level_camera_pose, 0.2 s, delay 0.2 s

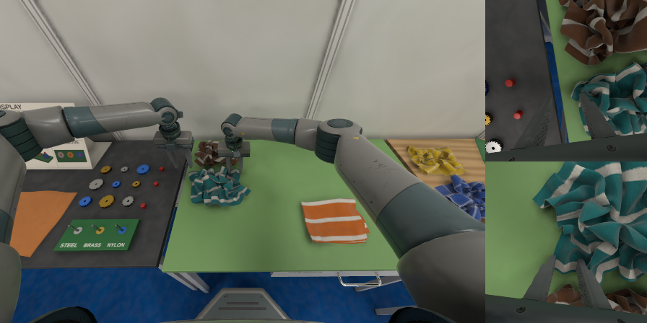R -35 655 526, -1 100 0, -100 -1 -1, 39. L -251 579 500, 0 100 1, 100 0 1, 51. Base. Head 0 48. Camera 1469, 0 75 67, 100 0 0
R491664382499600500400499499039 L437645375500600501600500501051 B500500500 E500500

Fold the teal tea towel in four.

R490665382500600500400500499029
